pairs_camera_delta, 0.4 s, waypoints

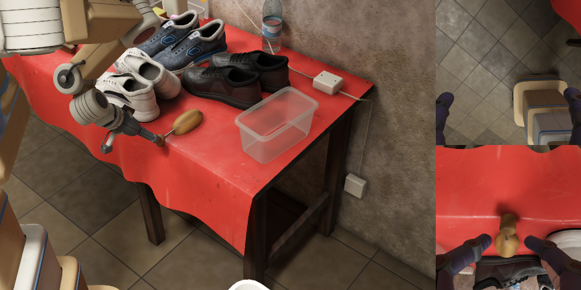R -178 -28 1381, 45 24 86, -75 -42 51, 38, tips 0 -28 146, 0 27 147. L -871 -319 1379, 4 74 67, 100 -7 2, 126, tips 0 75 146, 0 -74 147. Camera 962, -4 -74 -67

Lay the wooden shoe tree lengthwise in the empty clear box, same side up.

R: position x=+19 y=+18 z=+46 rotation rx=+15.0 ry=+8.0 rz=-10.1 grip=+1 thumb thumb_x=+0 thumb_y=+0 thumb_z=+0 index index_x=+0 index_y=+0 index_z=+0 | L: position x=-1 y=+0 z=+0 rotation rx=+0.1 ry=+0.0 rz=-0.1
